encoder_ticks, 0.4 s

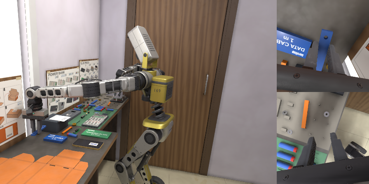R joints 96 30 -96 123 -103 101 -46, 384 -124 125, 28 -27 -92, -68 -74 1, 31. L joints 85 80 -94 60 -87 82 -83, 383 629 62, 0 0 -100, 89 45 0, 19. Torso joints 367. Base. Camera -473 1175 515, 44 -87 -23, -88 -46 7
3139,2394,952,3445,870,3196,1521,31,3012,2957,981,2733,1063,2977,1102,19,367,0,0,2048

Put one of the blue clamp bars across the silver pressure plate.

3139,2394,952,3445,870,3195,1521,31,3103,2981,1050,2872,1009,3128,1219,11,367,0,0,2048
